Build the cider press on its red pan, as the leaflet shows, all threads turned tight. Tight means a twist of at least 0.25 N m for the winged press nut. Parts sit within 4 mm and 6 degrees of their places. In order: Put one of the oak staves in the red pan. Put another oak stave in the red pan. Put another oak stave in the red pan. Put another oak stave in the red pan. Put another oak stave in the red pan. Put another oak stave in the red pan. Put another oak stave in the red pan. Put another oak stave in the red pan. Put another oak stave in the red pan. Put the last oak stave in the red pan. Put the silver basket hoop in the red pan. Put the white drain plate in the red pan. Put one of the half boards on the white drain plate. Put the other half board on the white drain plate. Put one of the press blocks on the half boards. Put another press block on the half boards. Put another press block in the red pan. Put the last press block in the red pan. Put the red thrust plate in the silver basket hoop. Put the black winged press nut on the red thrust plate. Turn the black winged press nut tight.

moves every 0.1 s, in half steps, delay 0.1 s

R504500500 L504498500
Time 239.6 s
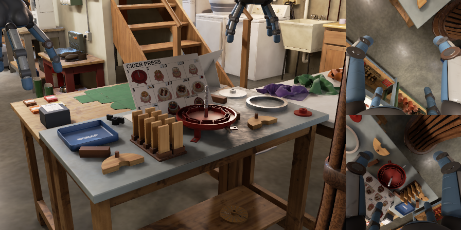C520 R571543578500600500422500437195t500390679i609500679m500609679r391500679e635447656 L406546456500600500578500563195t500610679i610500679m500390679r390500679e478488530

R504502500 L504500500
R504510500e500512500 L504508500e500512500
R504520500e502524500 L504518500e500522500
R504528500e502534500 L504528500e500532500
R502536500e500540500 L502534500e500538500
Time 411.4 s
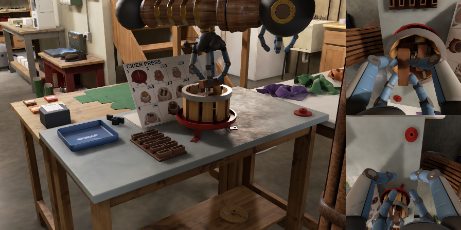C520 R614566641500600500482500402056t500462678i537500679m500537679r462500679e718492643 L539588603509599487402511518047t500534677i533500677m501467677r466501677e472517527

L496498494
hold
hold
hold
L504528496
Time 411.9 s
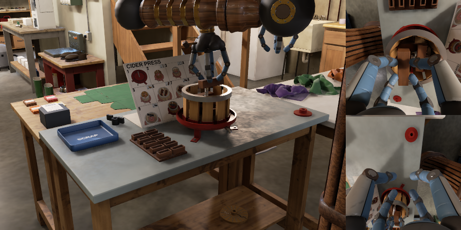C520 R614566641500600500482500402056t500462678i537500679m500537679r462500679e718492643 L538588603509599487402511518047t500534677i533500677m501467677r466501677e472517526

L504558494
L502566494t500495498i496505498m495503499r505496498e504536502
L500558496t500496499i497504499m496502499r504497499e504528502
L500546496t500499500i499501500m499501500r501499500e504524502
L502534496t500501500i501500500m500499500r499500500
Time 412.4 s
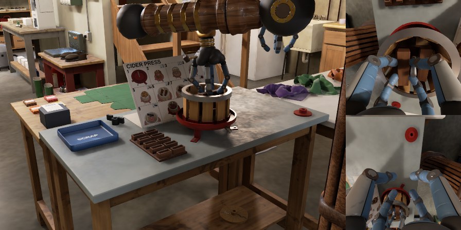C520 R614566642500600500482500402056t500462678i537500679m500537679r462500679e718492643 L539603602509599487402511518047t500534678i533500678m500467677r466500677e472524527

L500516496
L500502498
hold
L500498496i501501500m500499500
Lt500501501i502500501m500498501r499500501
Li503500501m500497501r498500501
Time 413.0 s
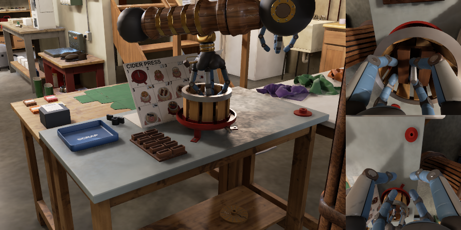C520 R614566641500600500482500402056t500462678i537500679m500537679r462500679e718492643 L539607602509599487402511518050t500535678i534500678m501466678r465501677e473527526

Lt500502501
L500494498
L496472502504500502500
L491448509508500505500
L485434517515500511500i501500500r499500500e494452498
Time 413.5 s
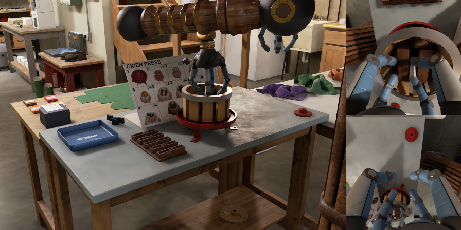C520 R614566642500600500482500402056t500462678i537500679m500537679r462500679e718492643 L538602603507599489402509518054t500537679i537500678m501463678r464501678e472526526

R500498496 L482438523519500515500m499499500e496448500
L487462515515500509500r499499500
L496488502r499499500
hold
Lr499500500
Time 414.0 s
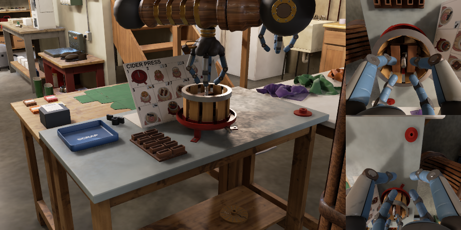C520 R614566641500600500482500402056t500462678i537500679m500537679r462500679e718492643 L535592608500600500402500518055t500537679i537500679m500463678r463500678e471516525

hold
hold
hold
hold
R516524501500498500500t500499500i499500500m500499500 L484482477
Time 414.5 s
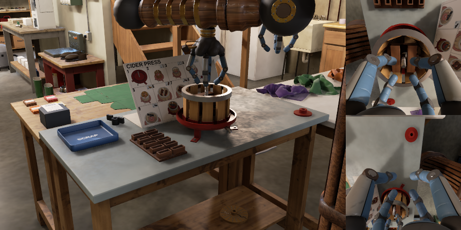C520 R614566641500600500482500402056t500462678i537500679m500537679r462500679e718492643 L535592608500600500402500518055t500537679i537500679m500463678r462500678e471517525

R533550508t500503499i495500498m500495498r504500498 L468468454500498502500
R547572511500498500500t500501500i499500500m500498500r502500500e541548483 L455462433
R557586512500496500500i497500499m500497499r503500500e546552476 L444462418e461478415
R561592511t500503499i494500498m500494498r506500499e550556470 L437464408e460478401
R561594513502498500500t500501501i501500501m500501501r500500501e548554468 L437466406e468484394
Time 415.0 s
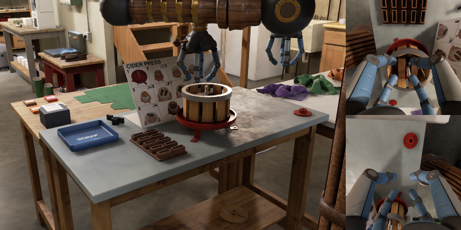C520 R625584645500600499484499401051t500463678i534500678m500534678r465500678e727502639 L524584592499600501402499517055t500537679i537500679m500462678r462500678e464512510

R563596515502496500500t500501500i498500500m500498500r502500500e548554466 L435468407e476486394
R561594515502496500500t500499501i504500501m500504501r497500501e543552465 L435468409e479484387
R561594515e537550465 L435470409e488488389
R563594515502498500500e533546465 L435470407e493488386
R561592515502496500500 L435472407e501486384
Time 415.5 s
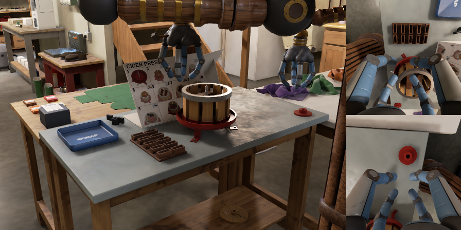C520 R643612650500600499487499401051t500464679i535500678m500535678r465500679e741517628 L506575567499600501402499517055t500537679i537500679m500462678r462500678e458508477

R557586516502496500500 L437470406e510486387
R547570513 L437470408e516488391
R535552507 L439472414498502498500e520492398
R518526503502500498500 L449478430
L464484449498500500500
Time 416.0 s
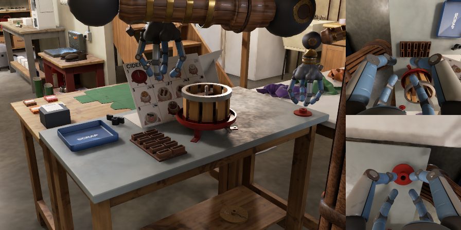C520 R656632654499600499489499401052t500464679i536500678m500536678r465500679e748527620 L489567542500600501402500518055t500537679i538500679m500462678r462500678e461505444

R500498500 L482492473
L495498492
hold
hold
hold
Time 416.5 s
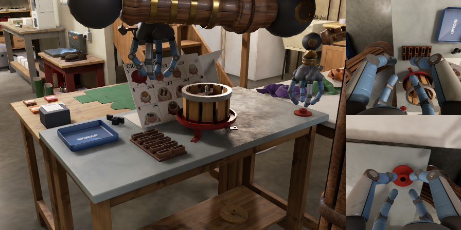C520 R656632654500600500489500401052t500464679i536500678m500536678r465500679e748527620 L486566537500600500402500518055t500537679i538500679m500462678r462500678e463505436

hold
R500496496 L502500496
R498496496
hold
hold
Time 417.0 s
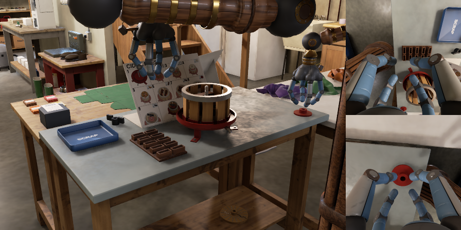C520 R655632654500600500489500401052t500464679i536500678m500536678r465500679e748527620 L486566537500600500402500518055t500537679i538500679m500462678r462500678e463505436

hold
R502506500
R502516502
R500526500500498502500
R500532500t500503500i498500500m500498500r503500500
R500534500t500502499r502500499
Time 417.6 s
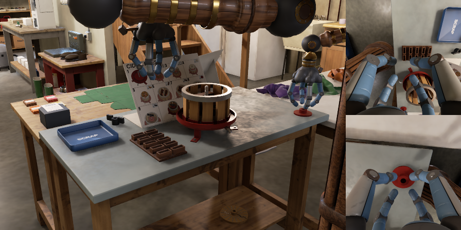C520 R656635654500600499490499400052t500464679i536500678m500536678r465500679e748530620 L486566537500600500402500518055t500537679i538500679m500462678r462500678e463505436

R500530498t500506498i491500497m500491497r509500497
R502516496t500504500i497500500m500497500r504500500
Rt500509501i493500501m500493501r508500501
R500498498t500509501i492500502m500492502r508500502
Rt500509501i490500501m500490501r509500501
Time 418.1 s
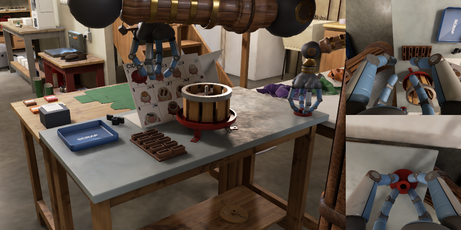C520 R656642654499600499490499400040t500471678i530500678m500530678r471500678e747534619 L486566537500600500402500518055t500537679i538500679m500462678r462500678e463505436

Rt500505497i493500496m500493496r508500496
Rt500510493i486500491m500485490r516500490
Rt500516489i478500485m500478485r523500484
R502494498t500510494i486500492m500485492r515500491
R502478498m500486493
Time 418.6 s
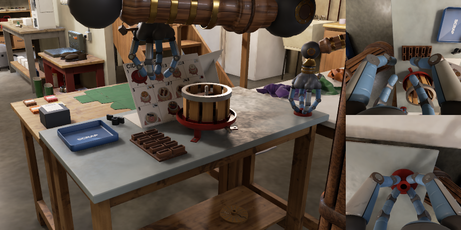C520 R655642654499600500490500400028t500477678i524500678m500525678r476500678e747534620 L486566537500600500402500518055t500537679i538500679m500462678r462500678e463505436

R496458496
R471440488
R444430476t500511495i485500492m500484492r517500491
R419430468t500513493i482500490m500482490r520500489
R403436463t500514492i480499488m500479488r522500487
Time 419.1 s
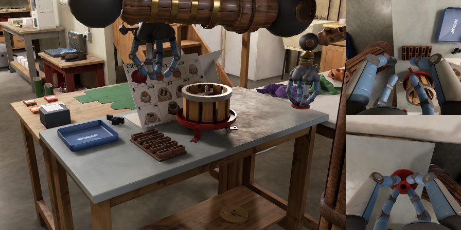C520 R649630652499600500490500400029t500476678i524500677m500525678r476500678e745528623 L486566537500600500402500518055t500537679i538500679m500462678r462500678e463505436

R397440460i480499489r522500488
R397442458500500500500
R397444460
R397446458e401492566
R397448458e392488562
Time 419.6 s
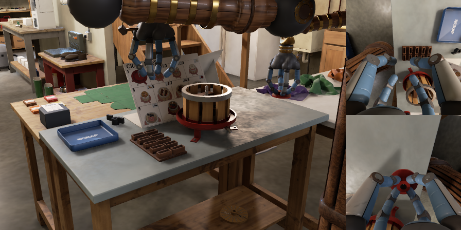C520 R621614641500600500490500401028t500477677i524500677m499524677r476500678e724527641 L486566537500600500402500518055t500537679i538500679m500462678r462500678e463505436

R395448458e386490557
R395448460e381492549
R395450460e381484543
R397452458
R397450458
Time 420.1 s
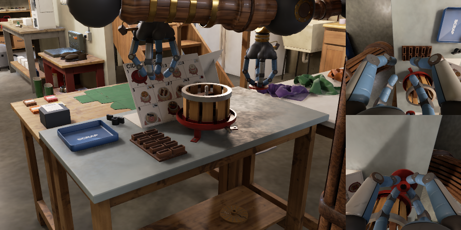C520 R591600630500600500490500401028t500477677i524500677m499524677r476500678e692523655 L486566537500600500402500518055t500537679i538500679m500462678r462500678e463504436

R395452458
R395456458e372480510
R395458458e374476501
R393460458e375478493
R393468460e383488487
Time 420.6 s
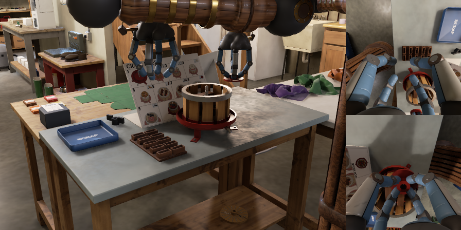C520 R561588618500600500490500400028t500477677i524500677m499524677r476500678e656517659 L485566537500600500402500518055t500537679i538500679m500462678r462500678e464504436

R399478459i481498489m501480489r522501487e388492480
R419500468e410506479
R444522478e443518484
R475530490e471520490
R500530498e496520498
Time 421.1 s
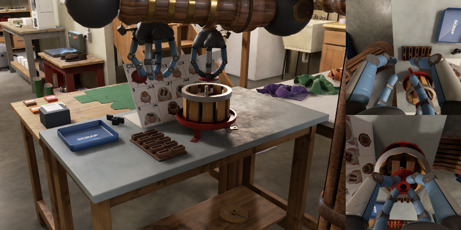C520 R535586608501600500490500400028t500477677i524500677m500524677r476500677e629516654 L485566537500600500402500518055t500537679i538500679m500462678r462500678e464504436

R506516504
hold
hold
hold
hold
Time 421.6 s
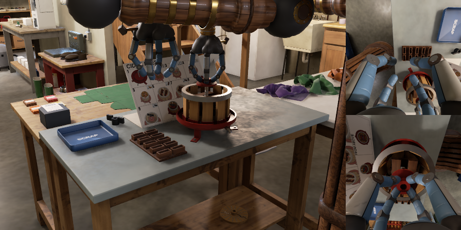C520 R535591608500600500490500400028t500477677i524500677m500524677r476500677e628519654 L486566537500600500402500518055t500537679i538500679m500462678r462500678e464504436

hold
R506498502
R508498501
hold
R504496500
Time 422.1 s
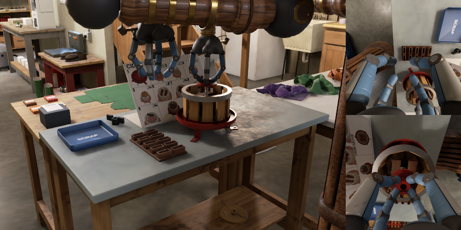C520 R535591608500600500490500400028t500477677i524500677m500524677r476500677e629519654 L485566537500600500402500518055t500537679i538500679m500462678r462500678e464505436

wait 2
R502500500
R502504498
R502512498
R504522500
R504530500
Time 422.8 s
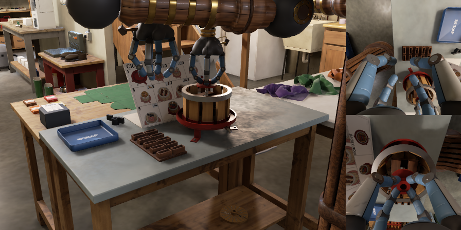C520 R535593608500600500490500400028t500477677i524500677m500524677r476500677e629520654 L485566537500600500402500518055t500537679i538500679m500462678r462500678e464505436

R504534500t499514492i481497489
R502532498e496516496
R502526500e496514496
R504514500e494508496
hold
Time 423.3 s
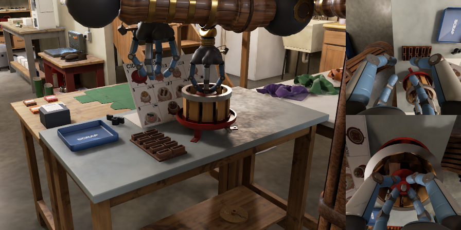C520 R535602608500600500490500400028t500477677i524500677m500524677r476500677e629525654 L485566537500600500402500518055t500537679i538500679m500462678r462500678e464504436

hold
R504496500
R504500500t499511494i486498492m500485492r517501491 L502500502t500498500i498500500m500502500r501500500
Rt500504498i495499498m500495498r506500497 L488514521500496500500t500496500i496500500m500504500r503500500
R502498500t500499500i501500500m500501500r499500500 L469530544502492500500t500496500
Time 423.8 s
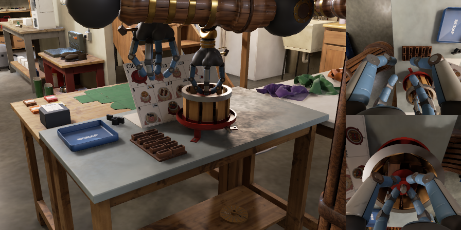C520 R535603608500600500490500400028t500477677i524500677m500524677r476500677e629526654 L485566537500600500402500518054t500537679i537500678m500463678r462500678e464504436

Rt500499500i501500500m500501500r499500500 L453546568502490498500i497500500m500503500r503500500e482528559
Rt500498500i502500500m500502500r498500500e496502498 L444556580502488498500t500499500i499500500m501500500r499500500e481530572
Rt500498500i502500500m500502500r498500500 L442560585502486500500t500497499i495500499m500504499r504500499e482536578
R504500500t500494500i506500500m500506500r494500500e496502498 L440558585502486502500t500499500i499500500m500501500r501500500e486538579
Rt500491501i509500501m500509501r491500501 L440558585502486502500t500499500i498500500m500502500e490536581
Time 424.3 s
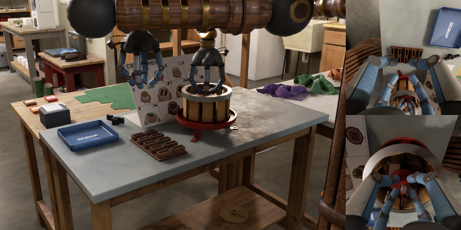C520 R535603608500600500490500400033t500474678i527500678m500527678r474500678e629526654 L472580555503600500400503508046t500533679i533500678m500466678r465500678e459512451

R504494498t500490501i509500501m500510501r490500501 L440558585502486500500t500496499i495500498m500505498r505500499e494536581
R504470498t500491501m500509501 L440558587504486500500t500501501i501500501m500500501r501500501e498538582
R502448500t500497501i502500501m500503501r497500501 L440560587504486502500i502500501e502538586
R504450500t500501500m500499500r501500500 L442560587504486502500t500503501e507538588
R510462501t500503500i499500500m500497500 L444558588504486500500e511534595
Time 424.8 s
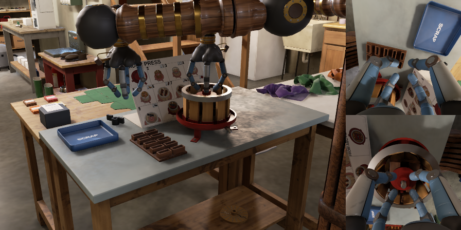C520 R535597608499600500490500400056t500462679i536500679m500538679r464500679e629522654 L454597579505600501400505494043t500532679i531500678m500469679r468500678e458522474

R537466515 L449558592504488498500m500499500e518536605
R569462533 L451556594504490500500e526538606
R592462543 L460552587506492500500e530534604
R604464546 L468546579506492500500
R608468548 L473540570504494500500
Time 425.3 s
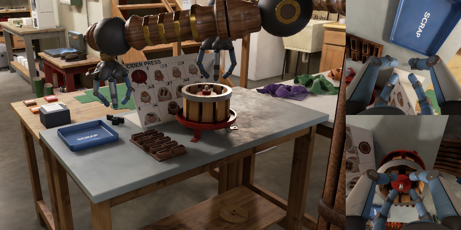C520 R547587615499600500490500400050t500465679i535500679m500535679r465500679e643516658 L439614604509600503402509484045t500533679i532500679m500468679r467500679e463531502

R608470550e611486504 L477538564504496500500
R608472550e614482499 L480540560
R606474550e614488491 L484540553504498502500
R606474550e613490483 L491534541
R606474550 L496524528
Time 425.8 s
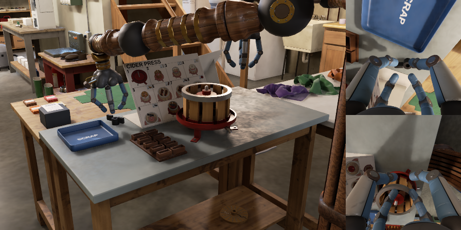C520 R577579629499600500490500400050t500465679i535500679m500535679r465500679e678513659 L432626622511599506403512481045t500533679i532500679m500467679r467500679e475537528

R608474548 L499512512
R606472548e608492464
R604472548e599488458 Le511498517
R602474546e591492455
R602476546e585494452 Le509506515
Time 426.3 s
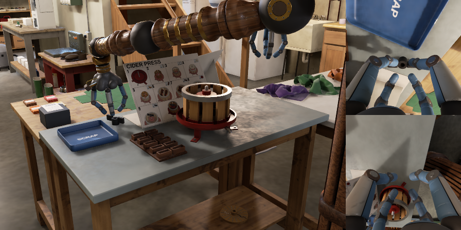C520 R607571644499600500490500400050t500465679i535500679m500535679r465500679e711510649 L431630626510599506403511481045t500533679i532500679m500467679r467500679e481538536

R598474547e578492450
R581480536
R558482526
R529490512 L502498496
R506496502
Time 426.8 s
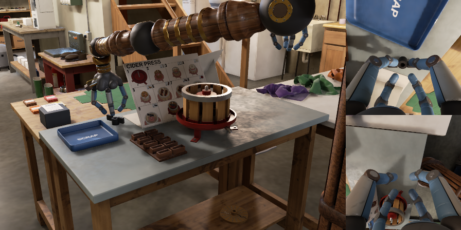C520 R631566656499600500490500400050t500465679i535500679m500535679r465500679e733510635 L431630626510599507403511481045t500533679i532500679m500467679r467500679e481538536

R498500498
R498500496500500498500
R500498496
hold
R500496494 L504496494
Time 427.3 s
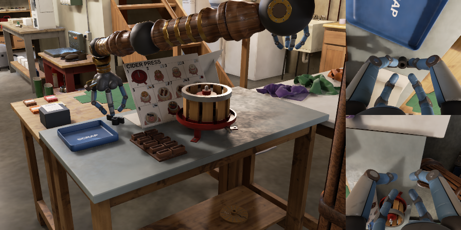C520 R632566656500600499490499400050t500465679i535500679m500535679r465500679e733510635 L431630627510599507403511481045t500533679i532500679m500467679r467500679e481538536

R495496492 L503496492
hold
hold
hold
hold
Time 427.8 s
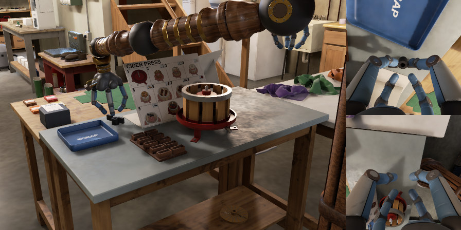C520 R631566656500600500490500400050t500465679i535500679m500535679r465500679e733509635 L431629626510599507403511481045t500533679i532500679m500467679r467500679e480538535

L510510501498498504500
L516522505496498506500
L516530505494498506500
L510532501495500508500
L508530499495500508500
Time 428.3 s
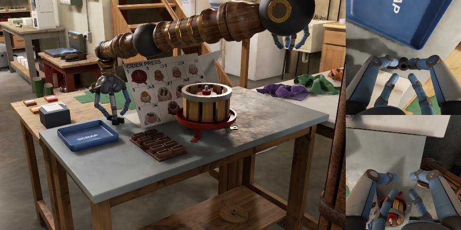C520 R631566656500600500490500400050t500465679i535500679m500535679r465500679e733509635 L434635628506600503402506479045t500533679i532500679m500467679r467500679e483540537

L506524498497500508500t500497500i497500500m500503500r503500500
L504512496498500506500t500491500i492500500m500509500r508500500
Lt500488500i488500500m500512500r512500500
Lt500494500i494500500m500506500r506500500
Lt500497497i495500496m500505496r505500496
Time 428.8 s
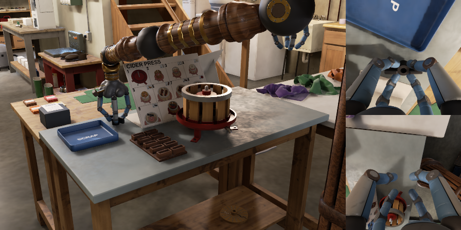C520 R631566656500600500490500400050t500465679i535500679m500535679r465500679e733509635 L434640628501600501402501479030t500525680i525500680m500475680r474500680e485542540

Lt500492493i487500491m500513491r512500491
Lt500486491i479500487m500521487r520500487
Li480500489r519500489
L502492494r518500490
L497478490502500496500m500519490
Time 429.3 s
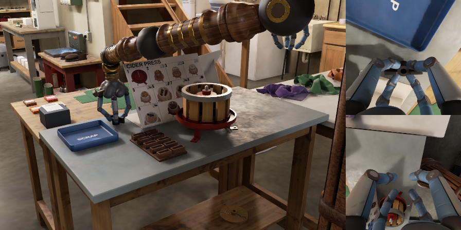C520 R631566656500600499490499400050t500465679i535500679m500535679r465500679e733509635 L434640628501600501402501479028t500524677i524500677m500476677r476500677e485542540

L491460487506500494500
L488446475506500494500i481501490
L491434465504500494500
L504420468e458464453
L518410475e463456461
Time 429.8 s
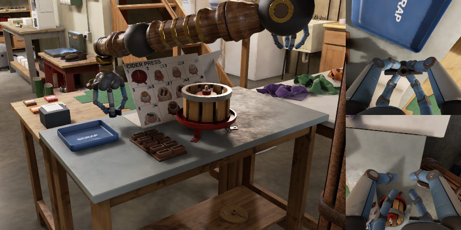C520 R631566656500600499490499400050t500465679i535500679m500535679r465500679e733509635 L432627623505600504402506479028t500524677i524500677m500477677r476500677e477538530

L536414471e466464450
L551424464500498498500e466466444
L563436455
L576448446498498498500
L586454441e477484440
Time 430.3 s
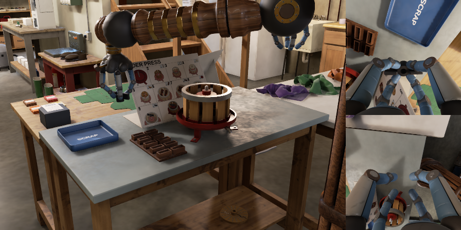C520 R631566656500600499490499400050t500465679i535500679m500535679r465500679e733510635 L445607614504600504403505478028t500524677i524500677m500477677r476500677e465528510

L596460443498498500500e482484447
L604462448e487484457
L609462454496498498500e492486473
L612462464496498498500m501518490r518500491e497490492
L614464475498498498500e500488506
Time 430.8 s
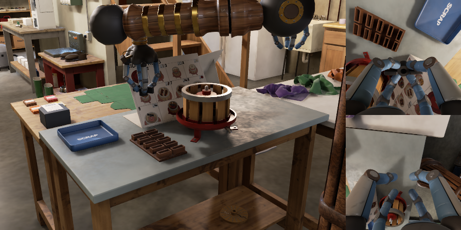C520 R631565656500600500490499400050t500465679i535500679m500535679r465500679e733510635 L473596600502600503403503475028t500524677i524500677m500477677r476500677e460523494

L615462485498498500500e504484522
L618464495496498500500e509482545
L619466507e515482561
L619468515498498498500e519490569
L618470523498498500500e526486582
